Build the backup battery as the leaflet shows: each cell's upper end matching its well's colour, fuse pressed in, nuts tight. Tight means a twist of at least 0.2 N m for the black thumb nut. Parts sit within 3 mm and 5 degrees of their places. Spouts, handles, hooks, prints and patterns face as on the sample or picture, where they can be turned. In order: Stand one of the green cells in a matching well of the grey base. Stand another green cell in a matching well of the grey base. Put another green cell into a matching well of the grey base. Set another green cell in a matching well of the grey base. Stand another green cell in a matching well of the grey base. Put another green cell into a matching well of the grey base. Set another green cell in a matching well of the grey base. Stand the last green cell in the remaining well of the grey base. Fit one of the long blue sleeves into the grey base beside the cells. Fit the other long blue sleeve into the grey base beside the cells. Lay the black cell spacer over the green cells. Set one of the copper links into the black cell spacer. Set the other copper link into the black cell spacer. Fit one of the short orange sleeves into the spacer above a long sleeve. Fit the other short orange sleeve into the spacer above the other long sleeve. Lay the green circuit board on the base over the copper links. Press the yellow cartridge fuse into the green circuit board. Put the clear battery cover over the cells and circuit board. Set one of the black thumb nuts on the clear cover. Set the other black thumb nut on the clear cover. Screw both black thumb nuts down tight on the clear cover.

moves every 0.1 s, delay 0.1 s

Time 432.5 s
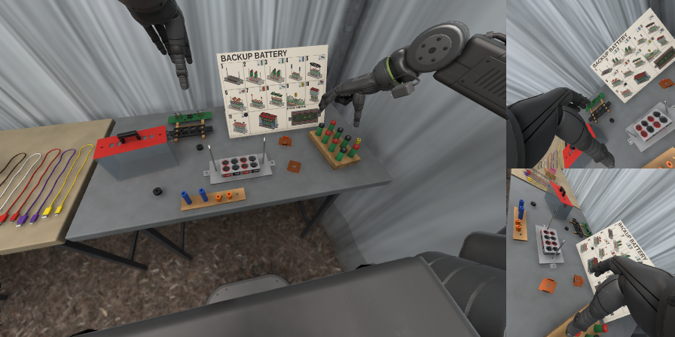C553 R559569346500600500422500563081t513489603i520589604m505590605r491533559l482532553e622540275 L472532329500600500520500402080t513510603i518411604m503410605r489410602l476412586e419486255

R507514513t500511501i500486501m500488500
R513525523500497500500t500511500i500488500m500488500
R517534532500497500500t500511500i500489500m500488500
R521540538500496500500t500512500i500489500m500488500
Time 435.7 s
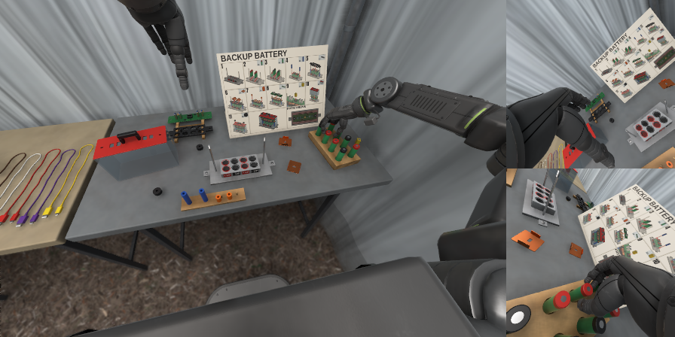C553 R573605371501600500417500556023t513522605i520557606m505557605r491534555l483533550e614546290 L472533329500600500520500402080t513510603i518411604m503410605r489410602l476412586e419486255

Ri500498500m500499500
Rt501508498i499496499m500496499r500500499l500500499
Rt501514495i499493497m500493497r500500497l500500498
Rt501517494i499491497m499492497
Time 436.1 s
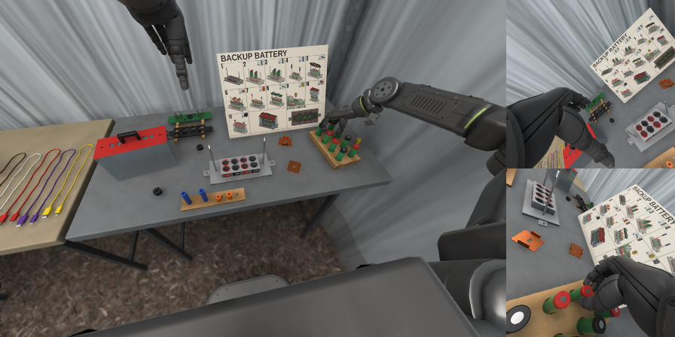C553 R573605371501600500417500556016t513526604i520554605m505554605r491534555l482533549e614546290 L472533329500600500520500402080t513510603i518411604m503410605r489410602l476412586e419486255

Rl500500498
R499495499i498491498m499492497r500500498l501500498
R499489499t502515495r500500498
R499482499i498490497r500500498l500500498
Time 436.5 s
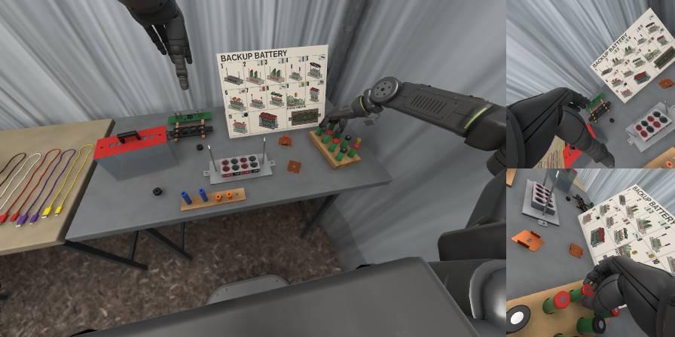C553 R573604371501600500417500556014t512527604i520554605m504553605r492534552l482533547e614546290 L472533329500600500520500402080t513510603i518411604m503410605r489410602l476412586e419486255

R499476498
R493468496r500500498l500500498
R485459494500501500500
R472456492500503500500e499484499
